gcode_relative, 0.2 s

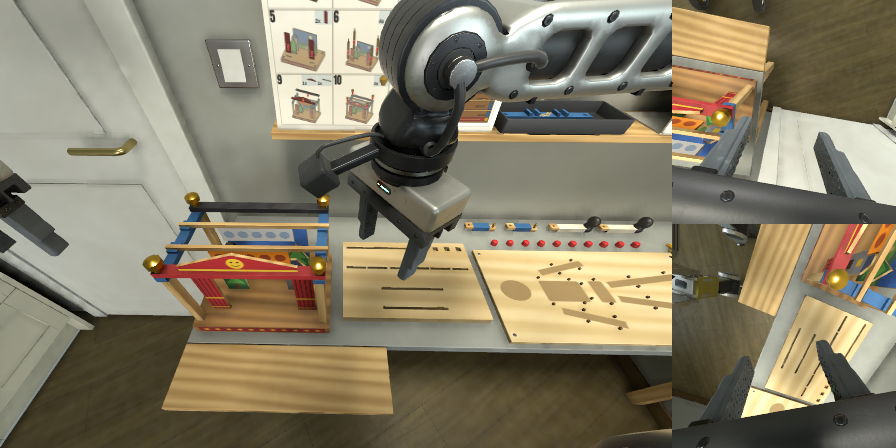R 308 -95 341, 0 1 -100, 89 46 0, 64. L 371 355 340, 0 -1 -100, 19 98 -1, 64. Base. Head -7 47. Camera 119 -10 597, 68 -8 -73, -12 -99 0

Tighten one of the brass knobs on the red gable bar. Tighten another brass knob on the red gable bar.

T1 G91 G1 X-0.8 Y-2.4 Z0.6 A-0.3 B-0.1 C0.3 S63.7
T2 G91 G1 X-0.2 Y2.6 Z0.9 A-0.1 B-0.1 C0.2 S63.6
